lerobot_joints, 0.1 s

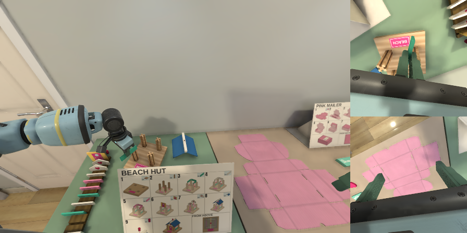R joints 11 80 28 122 92 -112 30, 324 -468 333, 1 -1 -100, 1 100 -1, 110. L joints 105 51 -100 104 85 -78 21, 473 270 173, 0 0 -100, 53 85 0, 5. Torso joints 469. Base. Head 5 38. Camera 158 8 660, 79 7 -62, 9 -100 0
{"right_j1.pos": 11.2, "right_j2.pos": 80.3, "right_j3.pos": 27.7, "right_j4.pos": 122.4, "right_j5.pos": 92.1, "right_j6.pos": -112.1, "right_j7.pos": 30.1, "right_grip.pos": 100, "left_j1.pos": 104.7, "left_j2.pos": 51.4, "left_j3.pos": -100.1, "left_j4.pos": 104.1, "left_j5.pos": 84.6, "left_j6.pos": -77.8, "left_j7.pos": 21.3, "left_grip.pos": 4, "t1.pos": 468.8, "forward.pos": 0.0, "left.pos": 0.0, "turn_left.pos": 0.0, "pan.pos": 5.1, "tilt.pos": 38.0}

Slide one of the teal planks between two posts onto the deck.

{"right_j1.pos": 11.0, "right_j2.pos": 80.2, "right_j3.pos": 27.5, "right_j4.pos": 122.4, "right_j5.pos": 91.9, "right_j6.pos": -112.0, "right_j7.pos": 30.1, "right_grip.pos": 100, "left_j1.pos": 105.6, "left_j2.pos": 42.8, "left_j3.pos": -99.8, "left_j4.pos": 96.2, "left_j5.pos": 87.1, "left_j6.pos": -78.0, "left_j7.pos": 28.1, "left_grip.pos": 0, "t1.pos": 469.6, "forward.pos": 0.0, "left.pos": 0.0, "turn_left.pos": 0.0, "pan.pos": 5.0, "tilt.pos": 38.0}
